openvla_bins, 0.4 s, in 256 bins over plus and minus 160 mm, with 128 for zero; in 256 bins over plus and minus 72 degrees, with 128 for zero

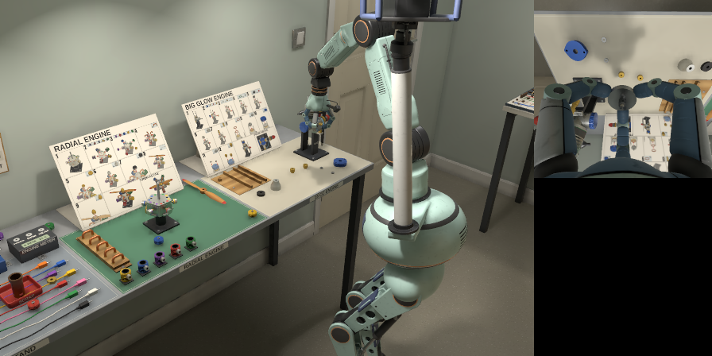R 192 -187 2189, -2 87 49, -96 11 -24, 33, tips 0 -26 132, 21 12 132, -20 12 132. Base. Camera 1871, 2 -88 -48

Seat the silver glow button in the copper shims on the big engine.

128 56 127 128 128 128 32 128 128 128 128 128 128 128 128 128 128 128 128
